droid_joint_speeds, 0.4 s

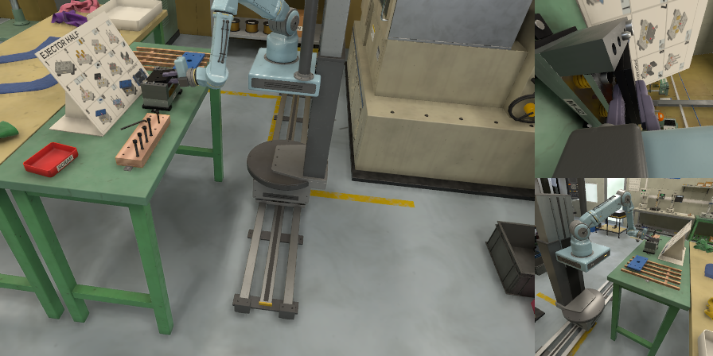R joints -62 54 7 103 -137 90 40, 448 474 915, 98 1 -19, 19 -1 98, 15. Torso joints 515. Base. Camera -100 1825 1597, 8 -77 -63, -99 -14 4

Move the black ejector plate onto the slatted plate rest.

[-0.09, 0.04, -0.10, -0.01, -0.15, 0.23, -0.02, 1.00, 0.001, 0.000, 0.000, 0.000]
